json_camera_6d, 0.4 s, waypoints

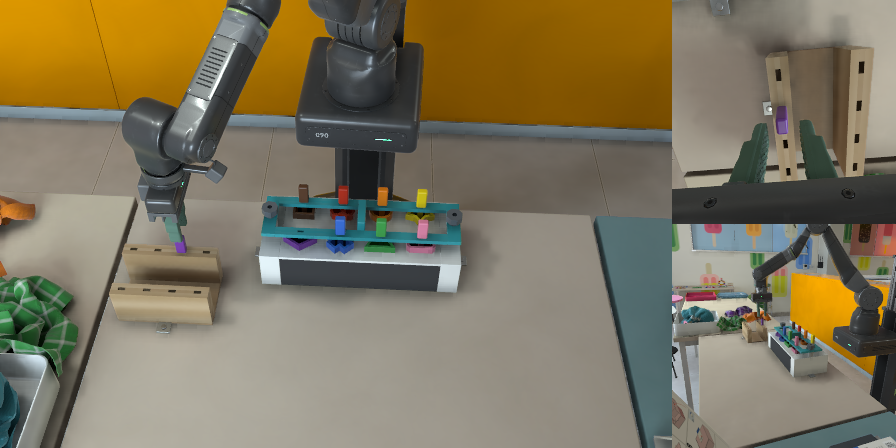R -269 6 1321, 1 67 74, -6 74 -67, 27. Base. Camera 1125, 0 -67 -74
{"arm": {"position": [-0.269, 0.006, 1.321], "rotation": [0.998, 0.043, -0.048, -0.064, 0.739, -0.670], "gripper": 0.027}, "base": [0.000, 0.000, 0.000]}

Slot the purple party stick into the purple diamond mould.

{"arm": {"position": [-0.271, 0.035, 1.356], "rotation": [0.998, 0.036, -0.043, -0.056, 0.740, -0.670], "gripper": 0.027}, "base": [0.000, 0.000, 0.000]}
